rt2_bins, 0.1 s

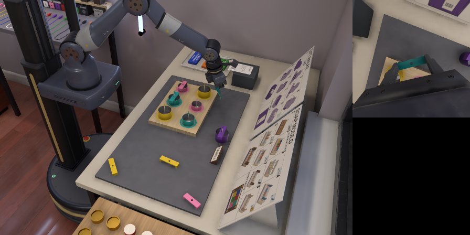R 660 172 108, 21 16 -96, 60 -80 0, 71. Base. Camera 915 -949 971, -29 69 -67, 92 38 0

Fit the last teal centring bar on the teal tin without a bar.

0 120 113 132 129 127 114 101 128 128 128
